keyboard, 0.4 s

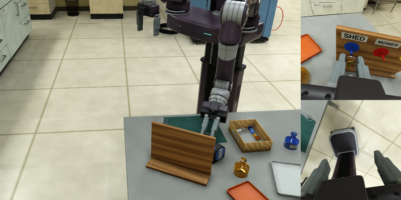R -4 440 1404, 0 100 0, -72 0 69, 94. L 214 657 893, -35 47 -81, -92 0 40, 24. Base. Camera 795, 1 50 87, 100 -2 0

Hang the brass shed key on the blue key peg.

L> a10 f11 s25 x5
